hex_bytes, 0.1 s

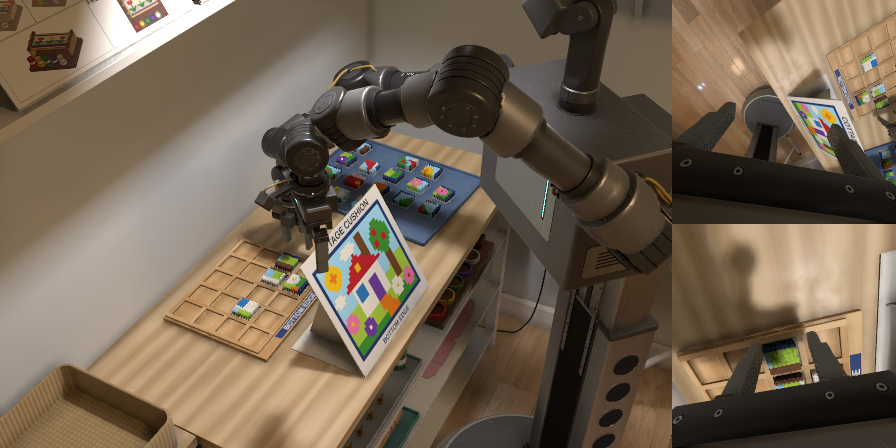R -135 1257 1549, 2 100 3, 87 0 -49, 54. L -69 895 1089, 0 100 0, -29 0 96, 110. Base. Camera 1330, -2 61 79, 100 3 0

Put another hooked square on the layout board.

94D8657FE7F5852811692800800800800800800000800800800
